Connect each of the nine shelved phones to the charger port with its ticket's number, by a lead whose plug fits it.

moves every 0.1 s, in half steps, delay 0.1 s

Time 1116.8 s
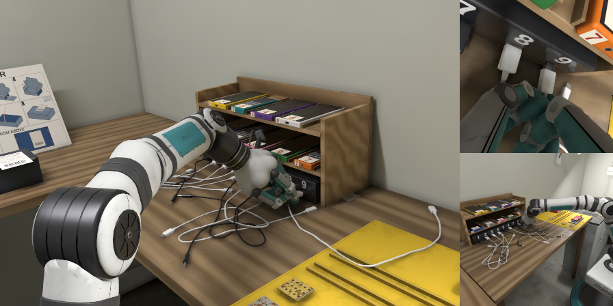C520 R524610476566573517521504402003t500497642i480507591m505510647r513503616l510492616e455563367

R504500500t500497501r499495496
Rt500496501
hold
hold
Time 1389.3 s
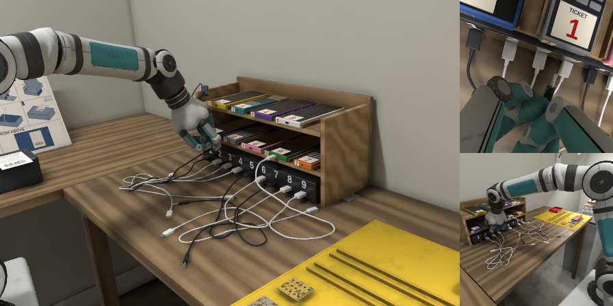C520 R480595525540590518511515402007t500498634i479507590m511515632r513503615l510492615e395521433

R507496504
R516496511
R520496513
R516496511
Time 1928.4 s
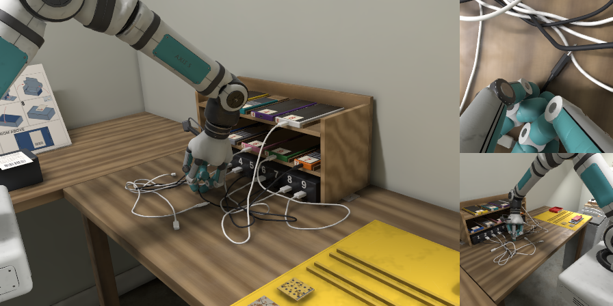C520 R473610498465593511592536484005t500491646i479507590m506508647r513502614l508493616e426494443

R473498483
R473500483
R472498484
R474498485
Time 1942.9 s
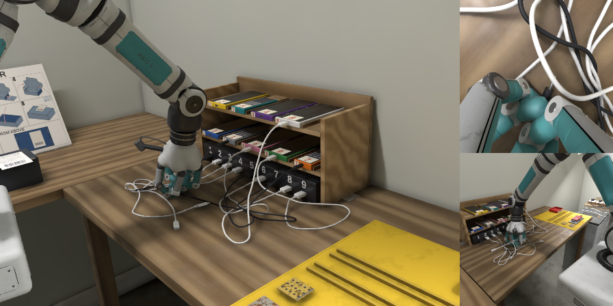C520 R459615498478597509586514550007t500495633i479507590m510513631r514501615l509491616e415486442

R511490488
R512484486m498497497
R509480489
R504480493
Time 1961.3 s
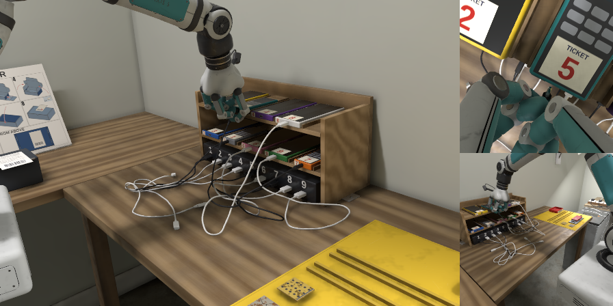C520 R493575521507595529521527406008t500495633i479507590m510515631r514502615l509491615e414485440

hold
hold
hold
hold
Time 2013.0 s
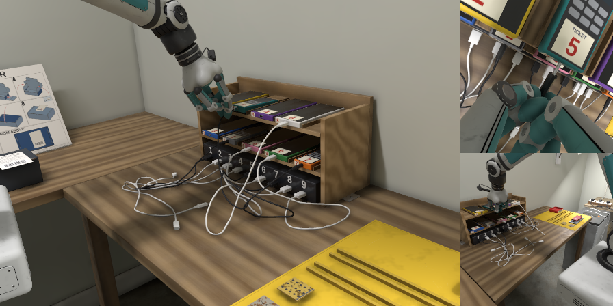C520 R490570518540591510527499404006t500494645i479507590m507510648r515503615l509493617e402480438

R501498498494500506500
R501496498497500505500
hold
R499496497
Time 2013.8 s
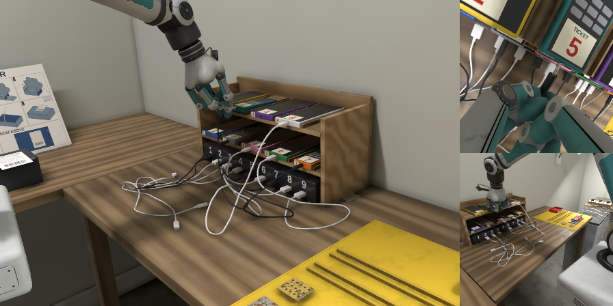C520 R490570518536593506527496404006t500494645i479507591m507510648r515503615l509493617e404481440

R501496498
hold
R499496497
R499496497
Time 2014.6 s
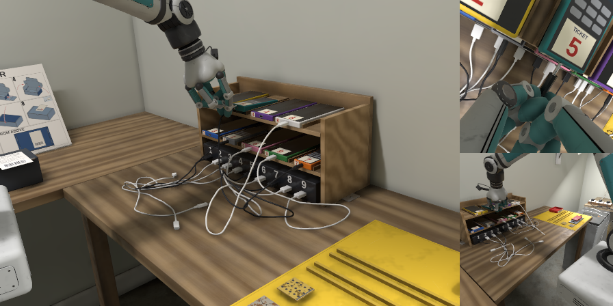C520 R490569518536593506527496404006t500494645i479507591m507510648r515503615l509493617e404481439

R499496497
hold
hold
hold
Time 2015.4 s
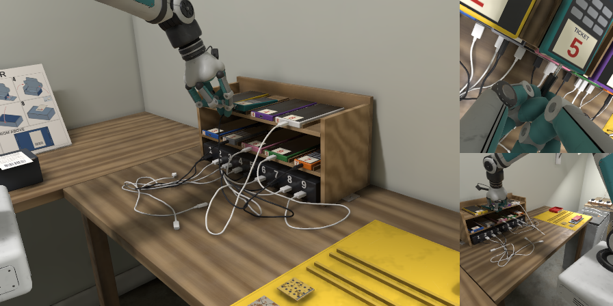C520 R490569518535593506527496404006t500494645i479507591m507510648r515503615l509493617e404481440

R499498497500500500500
hold
R499498497499500502500
R499498497
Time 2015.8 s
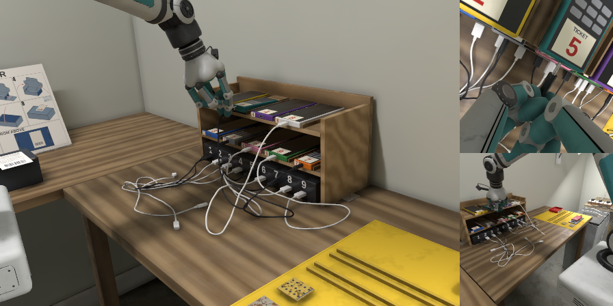C520 R490569518535594505527496404006t500494645i479507591m507510648r515503615l509493617e404481440

hold
hold
R499498497
R497498496
hold
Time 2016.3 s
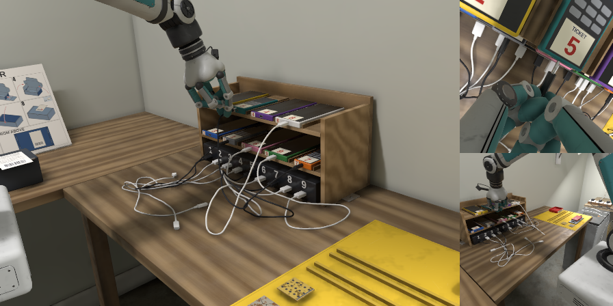C520 R490569517534594505527495404006t500494645i479507591m507510648r515503615l509493617e404481440

R497498496
hold
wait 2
R497498496501500498500
R498500495502502497500
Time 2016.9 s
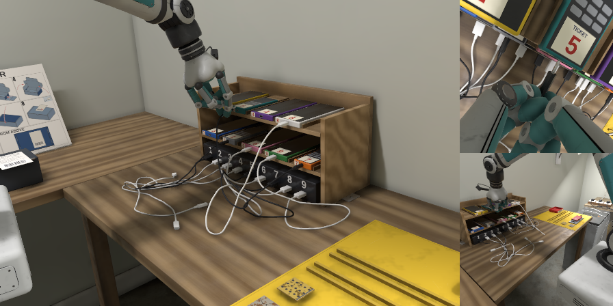C520 R489569517534594505527495404006t500494645i479507591m508510648r515503615l509493617e404481440

R500502496
R500502496502502497500
R500502496502504497500
R498502495504504497500
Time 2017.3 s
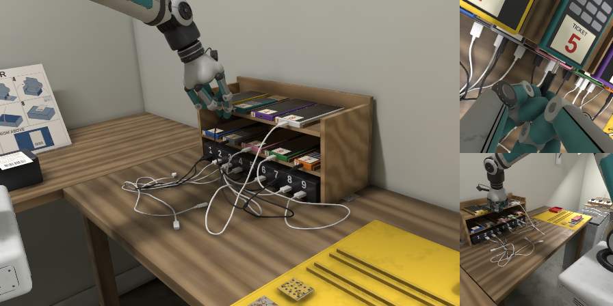C520 R490570517536593506525496403006t500494645i479507591m508510648r515503615l509493617e403481439

R497502496504502497500
R500502496502502497500
R500502496502502497500
hold
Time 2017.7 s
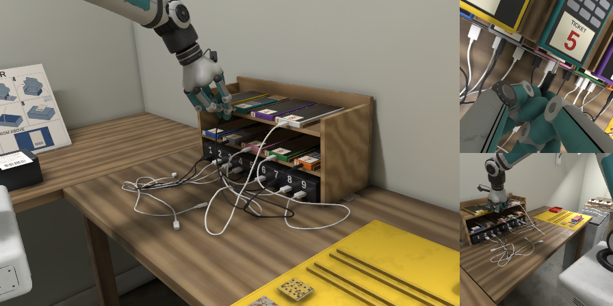C520 R490571516539592507523497403006t500494645i479507591m508510648r515503615l509493617e403480438

R497500496501502498500
hold
R499498497
hold
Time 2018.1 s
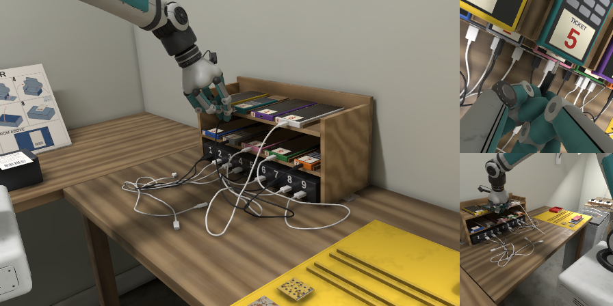C520 R490571516540591507522498402006t500494645i479507591m508510648r515503615l509493617e402480438

hold
R499496497499500502500
R499496497497502505500
R500498500497504505500
R500498500497504505500
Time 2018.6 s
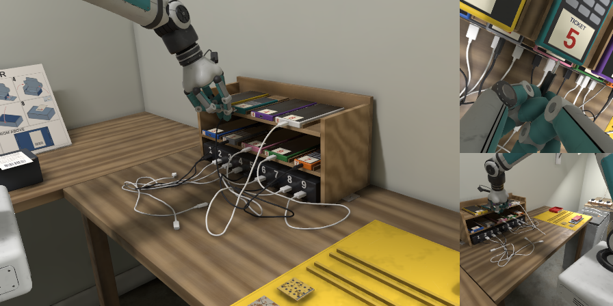C520 R489571516538592505521497402006t500494645i479507591m508510648r515503615l509493617e403481439

R500496500497502505500
R499496497495502504500
R499496497495502504500
R499498497497502505500
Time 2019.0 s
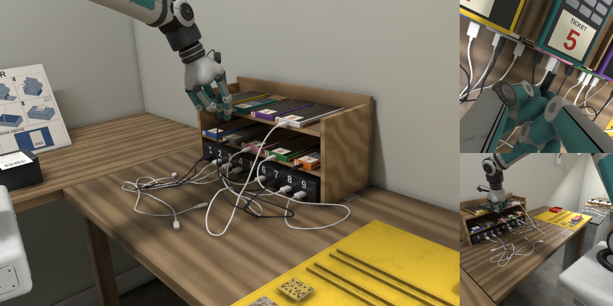C520 R489571516534594501519494402006t500494645i479507591m508510648r515503615l509493617e405482441

R501496498497504505500
R501496498497504505500
hold
hold
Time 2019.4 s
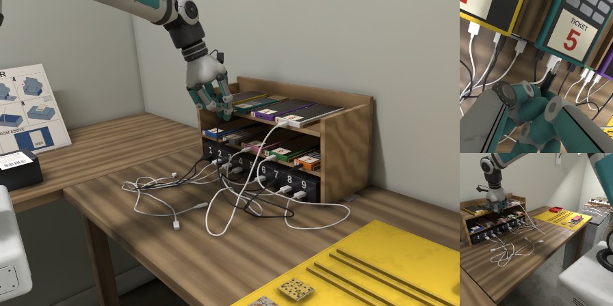C520 R490571517531595499517493402006t500494645i479507591m508510648r515503615l509493617e406483443

hold
R498498499
R500500500
R501502498
hold
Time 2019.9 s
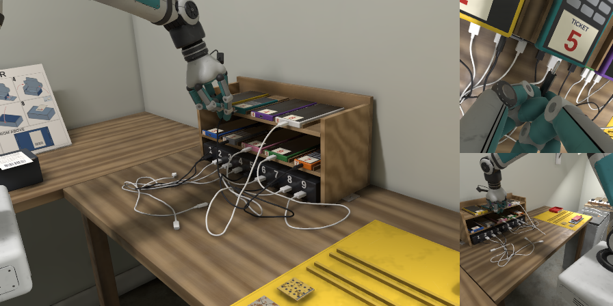C520 R490571517531595499517493402006t500494645i479507591m508510648r515503615l509493617e407483443

R501500498
hold
hold
R500496500
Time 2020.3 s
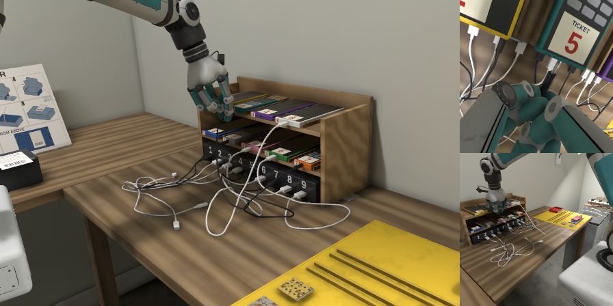C520 R490572517531595499517493402006t500494645i479507591m508510648r515503615l509493617e407484443

hold
R503498499
hold
hold
R500496500500500500500
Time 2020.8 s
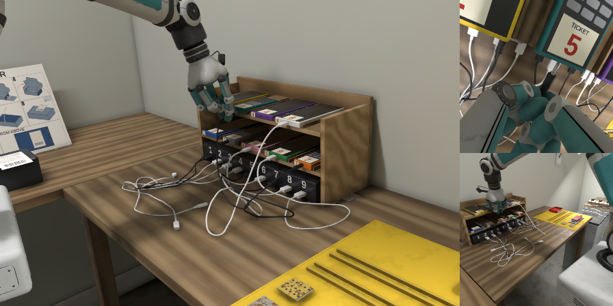C520 R490572517531595498517493402006t500494645i479507591m507510648r515503615l509493617e407484444

hold
hold
hold
R502496497507498504500
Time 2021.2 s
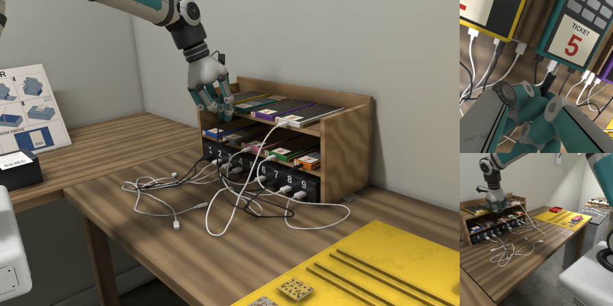C520 R490572517531595498517493402006t500494645i479507591m507510648r515503615l509493617e407484444

R504496497513496510500
R505494496516496513500
R503494495516496513500t500501499
R503496495516496513500
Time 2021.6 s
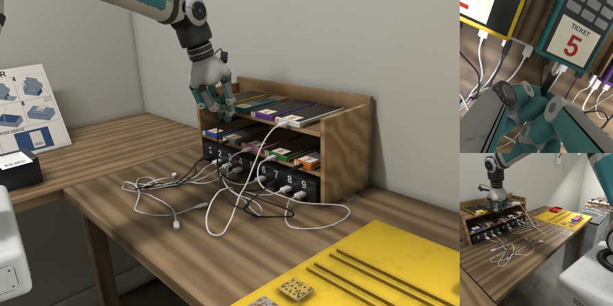C520 R490571517522597508520504402006t500494645i479507591m507510648r515503615l509493617e408483441

R502496497516496513500
R504496497516498513500
R502496497516498511500
R503498495516496511500t500502498
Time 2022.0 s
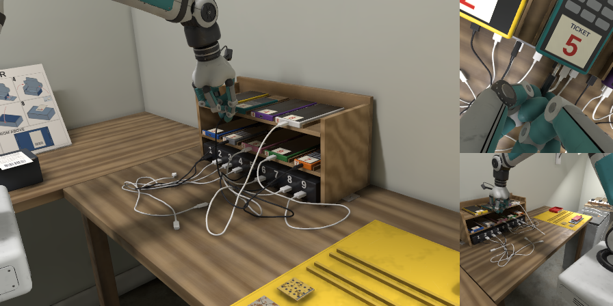C520 R490571517512597520521517404006t500494644i479507591m507510648r515503615l509493617e410483439

R503498495516496513500
R503498495516496513500
R502498497514496512500
R502498497510498508500
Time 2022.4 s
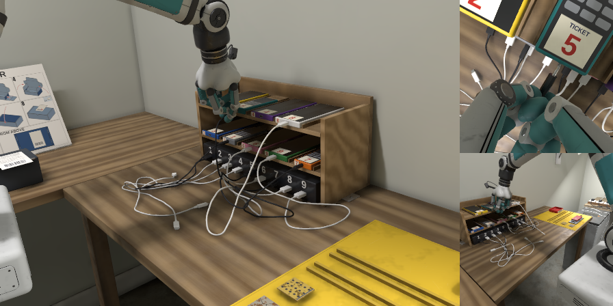C520 R490571517504596529522528406006t500494643i479507591m507510648r515503615l509493616e412483437

hold
hold
hold
hold
R499496497
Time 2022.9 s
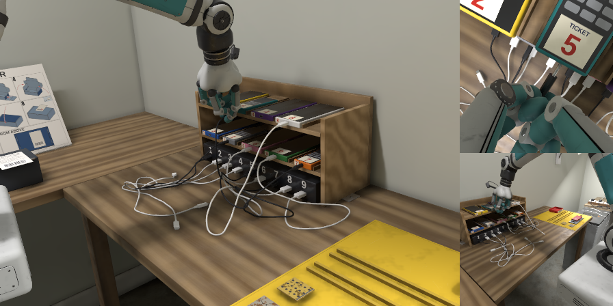C520 R490571517501595532522531407006t500494643i479507591m507510648r515503615l509493616e413483437

hold
R499496497
R499496497
hold
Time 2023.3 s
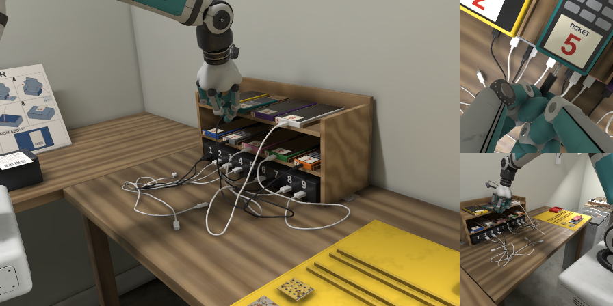C520 R490571517501595532522531407006t500494643i479507591m507510648r515503615l509493616e412483436

hold
R497498496
hold
Rt500504498
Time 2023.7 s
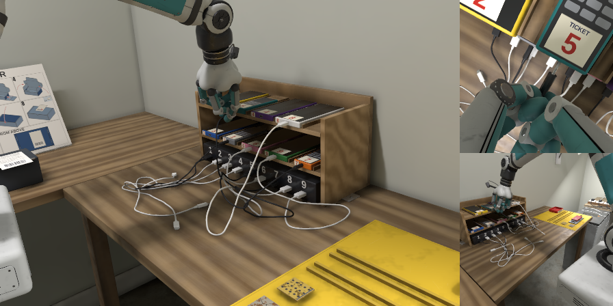C520 R490571517501595532522531407006t500494644i479507591m507510648r515503615l509493617e412483436

Rt500507496
Rt500508495
hold
hold
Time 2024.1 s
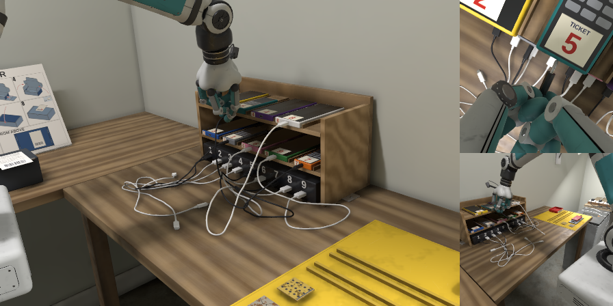C520 R490571517501595532522531407005t500497642i479507591m508511648r515503615l509493617e412483436

Rt500503498
hold
hold
hold
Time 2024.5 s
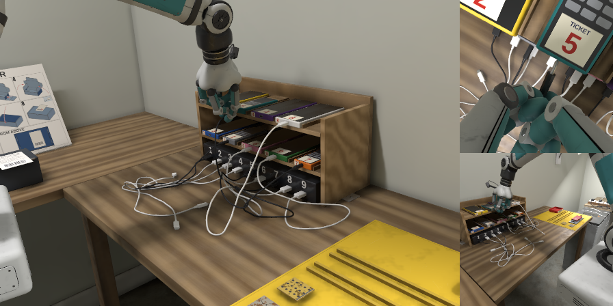C520 R490571517501595532522531407005t500497642i479507591m508511648r515503615l509493617e412483436

hold
R500498496
R501498494
hold
R500498496
hold
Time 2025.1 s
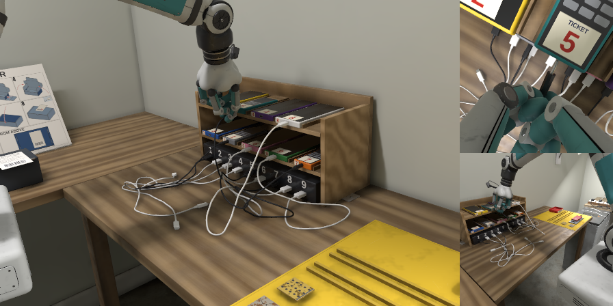C520 R490571516501595532522531407005t500497642i479507591m508511648r515503615l509493617e412483436

hold
R501498498
hold
hold
hold
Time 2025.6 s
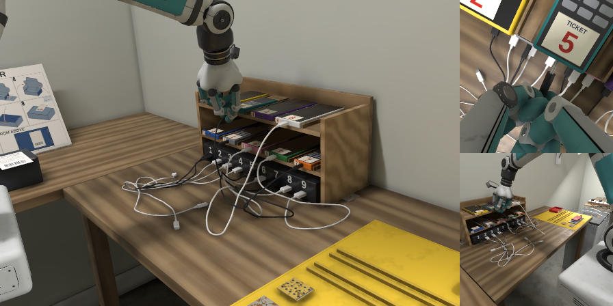C520 R491571516501595532522531407005t500497642i479507590m508510648r515503615l509493617e412483436

hold
hold
R501498498t500501499
hold
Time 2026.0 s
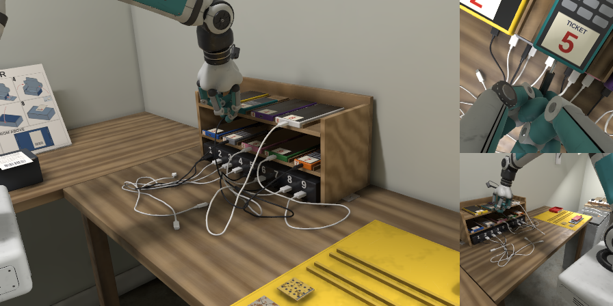C520 R491571516501595532522531407005t500497642i479507590m508510648r515503615l509493616e412483436

R498496499497502501500
R498496499496506500500
R497496501496506500500t500501499
R498496499496506500500t500499500
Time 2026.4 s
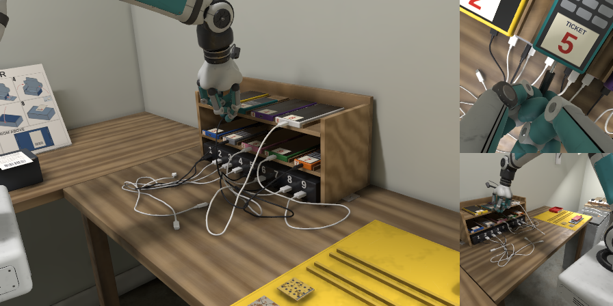C520 R491571517502595530519529406005t500496642i479507590m508509648r515503615l509493617e412484437

R500496500494506499500
R499494502494506499500
R497496501495506502500
R497496501495504502500
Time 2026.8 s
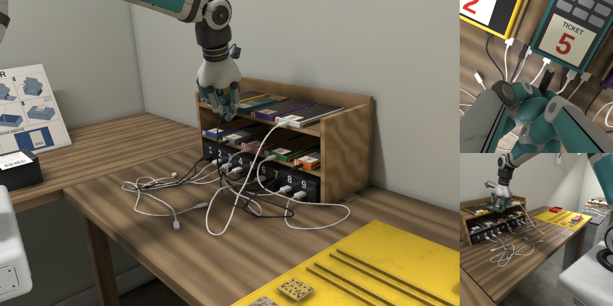C520 R491570517503597525515524404006t500494643i479507590m508509648r515503615l509493617e413484438

R499496502494504499500t500503498
R499496502494506499500m498497498
R500496500496506500500t500503498
R500496500496506500500t500504498
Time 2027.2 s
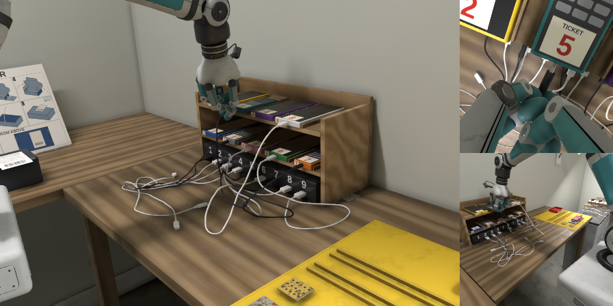C520 R490570518504598520511520403005t500495642i479507590m508509647r515503615l509493617e413485440

R500496500
hold
R499498497500500500500
hold
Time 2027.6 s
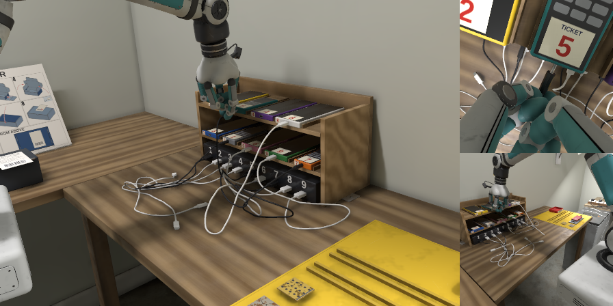C520 R490570518505598518509518402005t500496642i479507590m508510648r515503615l509493616e413485441

hold
R501498498
hold
R503498499
hold
R501498498500498496500
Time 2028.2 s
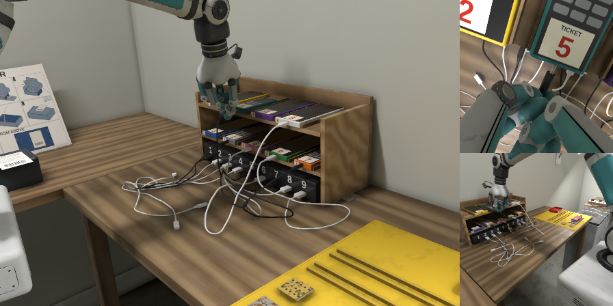C520 R491570518505598518509518402005t500496642i479507590m508510648r515503615l509493616e413485441

R498498499501496489500
R498498499502496485500
R498498499502496485500
R498498499501496487500
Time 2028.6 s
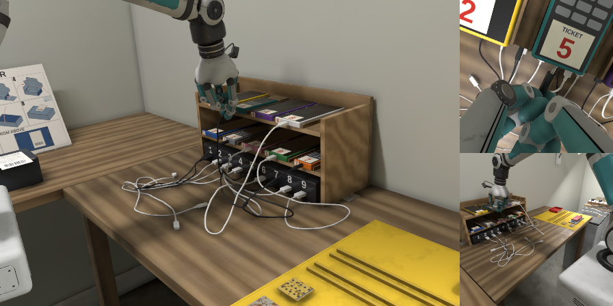C520 R491570518511598519512518402005t500496642i479507590m507510648r515503615l509493616e411484440

R500498500501496487500
R501498498502496485500
R499498497502496485500
R499498497501496487500t500500499
